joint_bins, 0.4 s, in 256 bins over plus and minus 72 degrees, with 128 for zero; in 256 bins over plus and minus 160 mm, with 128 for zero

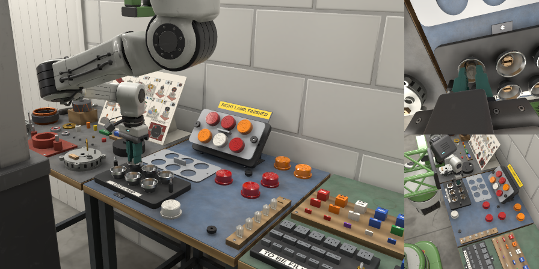R joints -106 71 105 80 -73 -73 20, 570 429 64, 0 0 -100, 1 -100 0, 18. Torso joints 521. Base. Camera -262 -526 613, 73 58 -35, 63 -78 2

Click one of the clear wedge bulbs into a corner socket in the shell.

128 128 128 128 128 128 128 89 128 128 128 128
